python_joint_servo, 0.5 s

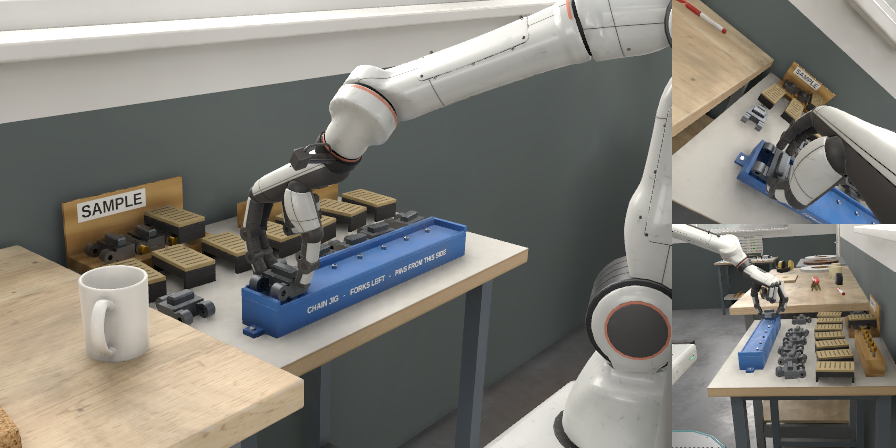R joints -21 -12 125 -33 38 27, 529 148 84, 0 0 -100, 100 -1 0, 54, tips 22 28 176, 34 104 178, 9 104 178, -15 61 79, -31 59 72. Torso joints 370. Base. Camera -289 966 538, 63 -71 -32, -75 -67 2
arm.servo_j([-0.362, -0.204, 2.190, -0.582, 0.672, 0.475])
arm.gripper.move(0.054)
arm.move_thumb(0.022, 0.028, 0.176)
arm.move_index(0.034, 0.104, 0.178)
arm.move_middle(0.009, 0.104, 0.178)
arm.move_ring(-0.015, 0.061, 0.079)
arm.move_little(-0.031, 0.059, 0.072)
torso.move(0.370)
base.move(0.000, 0.000, 0.000)

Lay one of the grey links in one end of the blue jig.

arm.servo_j([-0.363, -0.203, 2.196, -0.587, 0.663, 0.486])
arm.gripper.move(0.041)
arm.move_thumb(0.022, 0.031, 0.176)
arm.move_index(0.034, 0.103, 0.178)
arm.move_middle(0.009, 0.103, 0.177)
arm.move_little(-0.030, 0.059, 0.072)
